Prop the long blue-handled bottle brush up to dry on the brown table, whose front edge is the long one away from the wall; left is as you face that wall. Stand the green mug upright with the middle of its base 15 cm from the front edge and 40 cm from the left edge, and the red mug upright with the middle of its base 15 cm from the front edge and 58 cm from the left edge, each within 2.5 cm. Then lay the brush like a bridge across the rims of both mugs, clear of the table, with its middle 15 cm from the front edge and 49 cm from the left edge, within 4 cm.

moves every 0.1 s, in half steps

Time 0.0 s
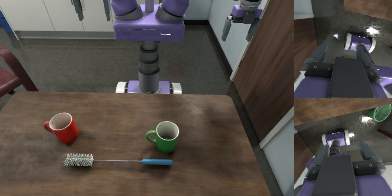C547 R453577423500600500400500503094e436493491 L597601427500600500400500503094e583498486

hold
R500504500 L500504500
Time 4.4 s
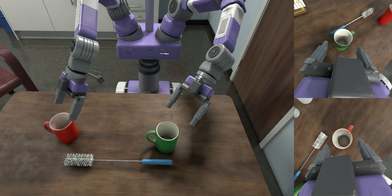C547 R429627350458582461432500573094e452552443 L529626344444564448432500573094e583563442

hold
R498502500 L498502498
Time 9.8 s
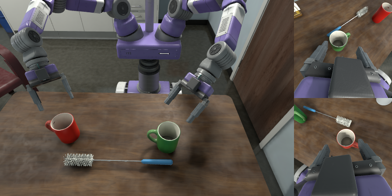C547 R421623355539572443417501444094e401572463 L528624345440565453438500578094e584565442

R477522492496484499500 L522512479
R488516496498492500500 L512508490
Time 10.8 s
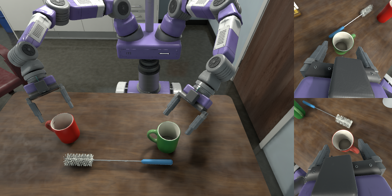C547 R423632349544571445421500438094e404582455 L525632338440564453438500579094e579573436

R525538470 L466538472
R520530475 L471530479
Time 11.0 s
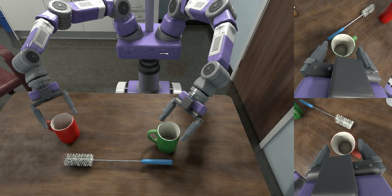C547 R426636345544571445421500438094e407586452 L521636335440565453438500579094e575578433

R513524482500500500475 L478522484500500500474
R508514489 L488512490
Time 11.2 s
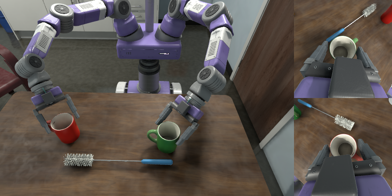C547 R427639343544571445421500438094e409588450 L519638333440565453438500579094e572581431

R505506495 L495506495
hold
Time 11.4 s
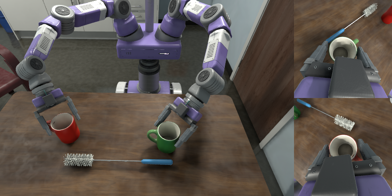C547 R428640343544571445421500438094e409588449 L518639333440565453438500579094e571582431

hold
hold
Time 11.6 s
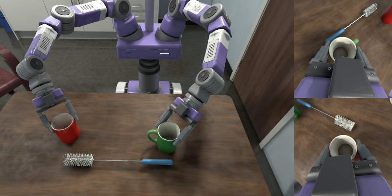C547 R428640343544571445421500438079e409588449 L518639333440565453438500579079e571582431

hold
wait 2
R500470500 L500470500
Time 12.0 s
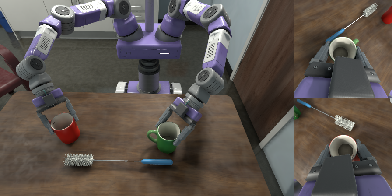C547 R428640343544571445421500438079e409588449 L518639333440565453438500579079e571582431

R500440500 L500440502
R509430508 L494432509498500502500
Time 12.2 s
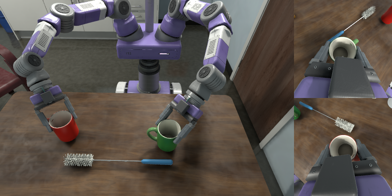C547 R428634342544571445421500438079e410585449 L518633333440565453438500579079e571578431

R519448517 L490448521
R543472532e478458535 L474472544
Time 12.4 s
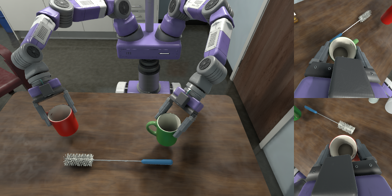C547 R430628344544571445421500438079e409580451 L517628335440564453438500579079e572573433

R565490549e472456544 L458490568
R575502561e479450543 L452502583
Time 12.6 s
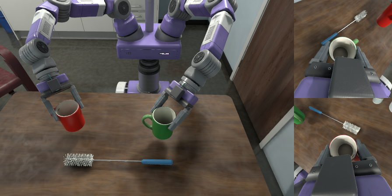C547 R437627349543571444421500438079e406576456 L512627342440564452438500579079e574567436

R577510561 L454508584
R576518557 L454518580
